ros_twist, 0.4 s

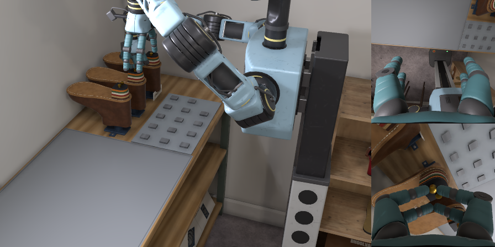R 604 -326 199, 1 0 -100, -83 56 0, 10, tips 19 -13 109, 19 13 109, -19 8 108, -19 -7 108. L 404 139 485, 0 0 -100, 0 -100 0, 112, tips 19 66 131, 19 -66 131, -19 -66 131, -19 66 131. Base. Camera -43 1357 1088, 21 -82 -54, -97 -26 2

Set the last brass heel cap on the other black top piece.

right_twist: {linear: {x: 0.000, y: 0.001, z: -0.019}, angular: {x: 0.00, y: 0.00, z: 0.00}}
right_gripper: {position: 0.009}
right_thumb: {thumb_x: 0.000, thumb_y: 0.000, thumb_z: 0.000}
right_index: {index_x: 0.000, index_y: 0.000, index_z: 0.000}
right_middle: {middle_x: 0.000, middle_y: 0.000, middle_z: 0.000}
right_ring: {ring_x: 0.000, ring_y: 0.000, ring_z: 0.000}
left_twist: {linear: {x: 0.000, y: 0.000, z: 0.000}, angular: {x: 0.00, y: 0.00, z: 0.00}}
left_gripper: {position: 0.112}
left_thumb: {thumb_x: 0.000, thumb_y: 0.000, thumb_z: 0.000}
left_index: {index_x: 0.000, index_y: 0.000, index_z: 0.000}
left_middle: {middle_x: 0.000, middle_y: 0.000, middle_z: 0.000}
left_ring: {ring_x: 0.000, ring_y: 0.000, ring_z: 0.000}
cmd_vel: {linear: {x: 0.000, y: 0.000}, angular: {z: 0.000}}
